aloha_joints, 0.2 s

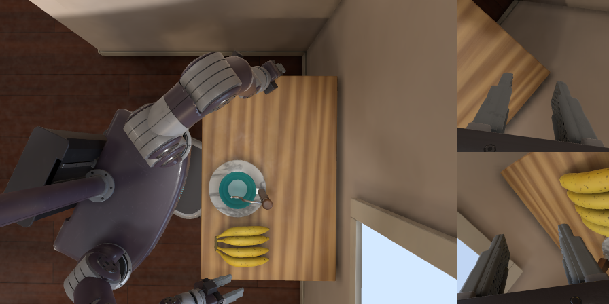R joints 15 33 49 112 -43 -63 -72, 417 -145 994, 67 45 -60, -71 12 -70, 55. L joints 61 10 42 118 0 -19 -90, 241 507 1050, 24 42 -87, 44 75 49, 44. Torso joints 856. Base. Camera 246 255 2172, -2 -2 -100, 90 43 -3
[1.057, 0.180, 0.726, 2.060, -0.008, -0.334, -1.574, 0.47, 0.264, 0.576, 0.862, 1.954, -0.743, -1.105, -1.264, 0.59, 0.856, 0.000, 0.000, 0.000]

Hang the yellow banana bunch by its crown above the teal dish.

[1.055, 0.180, 0.724, 2.062, 0.002, -0.335, -1.583, 0.47, 0.437, 0.736, 0.872, 1.754, -1.098, -1.179, -1.425, 0.59, 0.856, 0.000, 0.000, 0.000]
